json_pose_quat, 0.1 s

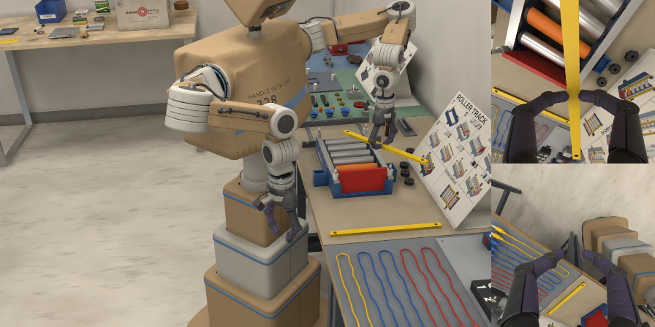R 342 -328 185, 0 0 -100, -98 18 0, 27, tips 0 -22 146, 0 21 147. L 319 256 154, 5 -5 -100, 23 97 -3, 12, tips 0 15 130, 0 -13 130. Base. Camera 964 -1164 995, -57 65 -50, 77 63 -5
{"right": {"position": [0.342, -0.328, 0.185], "rotation": [0.001, -0.640, 0.769, 0.001], "gripper": 0.027, "thumb": [0.000, -0.022, 0.146], "index": [0.000, 0.021, 0.147]}, "left": {"position": [0.319, 0.256, 0.154], "rotation": [0.025, 0.117, 0.993, -0.020], "gripper": 0.012, "thumb": [0.000, 0.015, 0.130], "index": [0.000, -0.013, 0.130]}, "base": [0.000, 0.000, 0.000]}

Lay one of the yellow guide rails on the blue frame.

{"right": {"position": [0.342, -0.327, 0.185], "rotation": [0.001, -0.640, 0.769, 0.000]}, "left": {"position": [0.287, 0.307, 0.154], "rotation": [0.011, 0.257, 0.966, -0.008], "gripper": 0.000, "thumb": [0.000, 0.000, 0.120], "index": [0.000, 0.009, 0.115]}}
